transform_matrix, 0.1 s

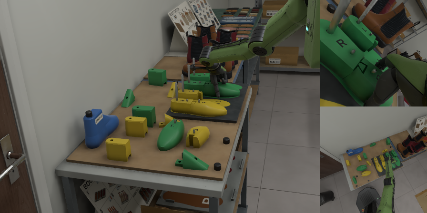R 357 -667 45, -23 5 -97, -18 -98 -1, 96, tips 15 -10 124, 23 104 125, 6 104 125, -10 40 66. Base. Camera 354 1056 746, 15 -90 -41, -99 -13 -7
matrix: 0.957 -0.176 -0.228 0.357 -0.168 -0.984 0.055 -0.667 -0.234 -0.014 -0.972 0.045; gripper: 0.096; thumb: 0.015 -0.010 0.124; index: 0.023 0.104 0.125; middle: 0.006 0.104 0.125; ring: -0.010 0.040 0.066
base: 0.000 0.000 0.000

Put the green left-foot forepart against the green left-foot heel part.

matrix: 0.958 -0.176 -0.227 0.357 -0.168 -0.984 0.054 -0.668 -0.233 -0.014 -0.972 0.066; thumb: 0.015 -0.010 0.123
